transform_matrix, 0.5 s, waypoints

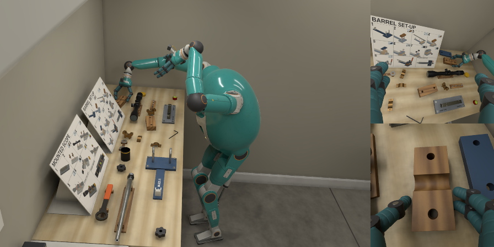R 557 -454 24, 28 53 -80, 88 -47 -1, 63, tips 0 -41 146, 12 39 147, -12 39 147. L 396 46 462, 60 -54 -59, -44 -84 32, 126, tips 0 75 145, 12 -74 147, -12 -74 147. Base. Camera 786 1850 1186, -25 -83 -50, -97 25 7
right matrix: 0.384 0.881 0.276 0.557 0.707 -0.473 0.525 -0.454 0.594 -0.006 -0.805 0.024; gripper: 0.063; thumb: 0.000 -0.041 0.146; index: 0.012 0.039 0.147; middle: -0.012 0.039 0.147
left matrix: 0.664 -0.444 0.601 0.396 -0.071 -0.838 -0.541 0.046 0.744 0.316 -0.589 0.462; gripper: 0.126; thumb: 0.000 0.075 0.145; index: 0.012 -0.074 0.147; middle: -0.012 -0.074 0.147
base: 0.000 0.000 0.000

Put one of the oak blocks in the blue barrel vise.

right matrix: 0.384 0.881 0.276 0.558 0.707 -0.473 0.525 -0.454 0.593 -0.006 -0.805 0.025; gripper: 0.036; thumb: 0.000 -0.013 0.139; index: 0.012 0.018 0.143; middle: -0.012 0.018 0.143
